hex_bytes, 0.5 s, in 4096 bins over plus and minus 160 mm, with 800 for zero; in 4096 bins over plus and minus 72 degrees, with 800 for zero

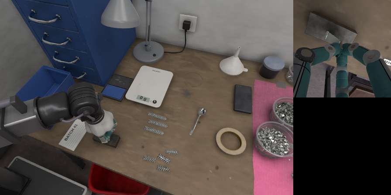R -181 645 306, 2 100 9, 91 2 -41, 0, tips 0 -10 146, 5 2 147, -7 3 146. Camera 727, -5 81 58, 100 6 0

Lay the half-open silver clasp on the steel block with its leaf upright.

7E5805940800800800FFF800800800800800800800800800
